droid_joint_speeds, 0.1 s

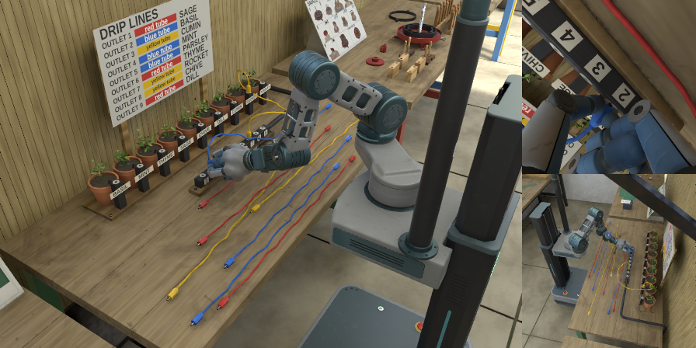R joints 46 -108 49 125 58 -22 -22, 594 105 62, 89 1 -45, -4 100 -4, 3, tips 0 -19 159, -17 0 123, 0 3 150, 23 0 94. Torso joints 550. Base. Camera -228 1054 916, 46 -68 -58, -83 -55 -1

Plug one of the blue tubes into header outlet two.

[0.00, 0.02, -0.15, 0.08, -0.03, 0.02, -0.07, 1.00, 0.000, 0.000, 0.000, 0.000, 0.000, 0.000, 0.000, 0.000, 0.000, 0.000, 0.000, 0.000, 0.000, 0.000, 0.000, 0.00]
